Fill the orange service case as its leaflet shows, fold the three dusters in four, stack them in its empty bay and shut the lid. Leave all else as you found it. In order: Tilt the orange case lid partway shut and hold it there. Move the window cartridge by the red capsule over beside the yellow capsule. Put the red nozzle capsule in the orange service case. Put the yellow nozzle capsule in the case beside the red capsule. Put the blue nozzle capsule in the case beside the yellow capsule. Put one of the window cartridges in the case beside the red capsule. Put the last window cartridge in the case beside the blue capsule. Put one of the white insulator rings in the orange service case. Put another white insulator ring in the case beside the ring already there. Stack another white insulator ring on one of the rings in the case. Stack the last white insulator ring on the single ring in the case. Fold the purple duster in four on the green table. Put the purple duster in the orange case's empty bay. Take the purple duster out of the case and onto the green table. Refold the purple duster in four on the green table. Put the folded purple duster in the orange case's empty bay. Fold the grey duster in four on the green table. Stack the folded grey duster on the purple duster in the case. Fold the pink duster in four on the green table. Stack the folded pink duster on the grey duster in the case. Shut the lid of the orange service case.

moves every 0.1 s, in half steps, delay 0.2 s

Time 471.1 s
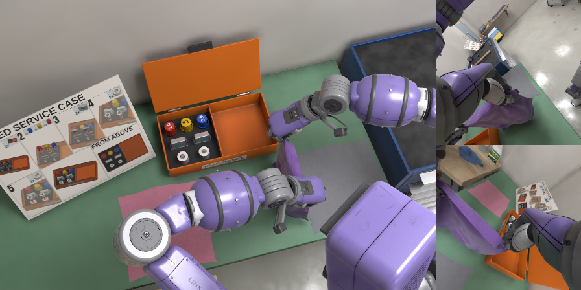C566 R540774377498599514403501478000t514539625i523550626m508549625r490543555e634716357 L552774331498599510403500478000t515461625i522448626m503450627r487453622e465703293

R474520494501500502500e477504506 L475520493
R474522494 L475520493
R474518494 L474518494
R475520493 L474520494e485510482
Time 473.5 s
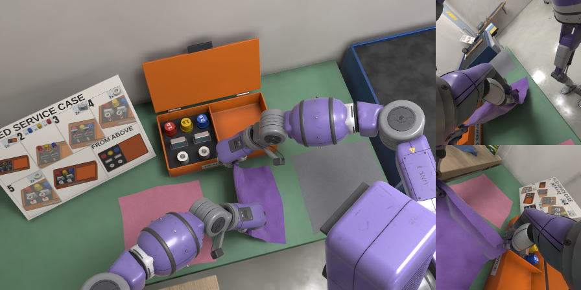C566 R507796369498599514403501478000t514539625i523550626m508549625r490543555e601726360 L518796323498599510403500478000t515461625i522448626m503450627r487453622e447721266

hold
hold
hold
hold
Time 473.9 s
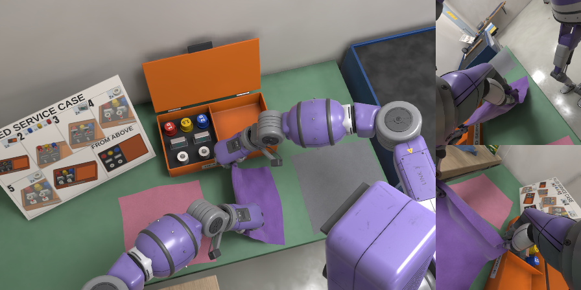C566 R506796369497599514403501478000t514539625i523550626m508549625r490543555e601726360 L518796323498599510403500478000t515461625i522448626m503450627r487453622e447721266

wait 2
R510506500 L510506500
R520512501 L517512500
R526516502 L522516499
R524516503 L522516499
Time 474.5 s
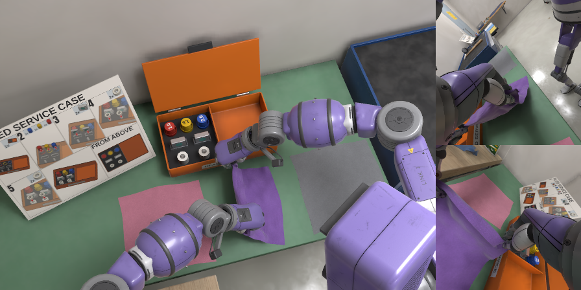C566 R508797369497599514403501478000t514539625i523550626m508549625r490543555e602726360 L519797323498599510403500478000t515461625i522448626m503450627r487453622e448721267

R523516501 L520516501
R524516500 L520514501
R526516502 L520514501
R526514502e517500500 L522516499e504516517
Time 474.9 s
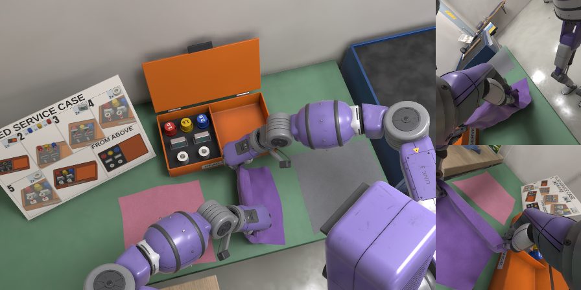C566 R514801369497599514403501478000t514539625i523550626m508549625r490543555e607728361 L524801323498599510403500478000t515461625i522448626m503450627r487453622e449722272

R523514501e517500500 L522516499
R520516501e517504500 L520516501500500497500
R523520501e517510500 L517518500
R521518502e517508500 L516520501500500497500
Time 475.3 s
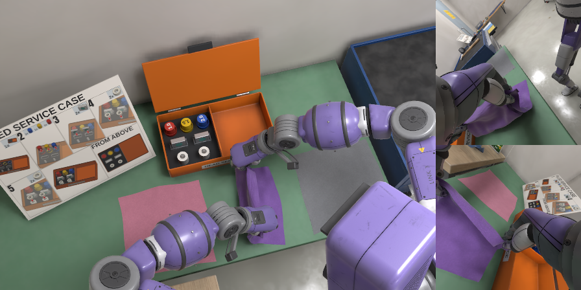C566 R518804369497599514403501478000t514539625i523550626m508549625r490543555e611728361 L528804323498599510403501478000t515461625i522448626m503450627r487453622e450725276

R521518502e516508501 L516520501
R520522501e514510500 L516520501500500497500
R518518502e514510500 L516518501502500496500
R518520502e513510498 L516520501
